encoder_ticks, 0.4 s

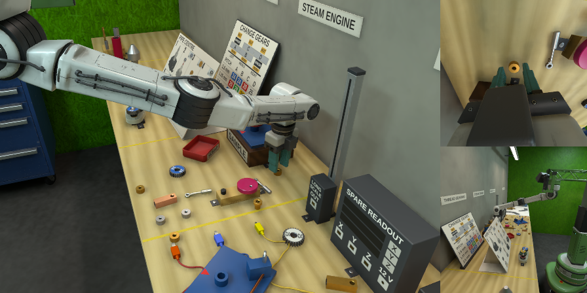R joints 25 70 -88 40 -104 76 -92, 956 4 35, 0 0 -100, -95 -32 0, 39. Torso joints 528. Base. Camera 477 -788 683, 29 79 -54, 94 -34 0
2331,2840,1042,2501,860,2909,1001,39,528,0,0,2048

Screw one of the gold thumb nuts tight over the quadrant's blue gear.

2316,2823,1041,2464,859,2886,982,39,528,0,0,2048
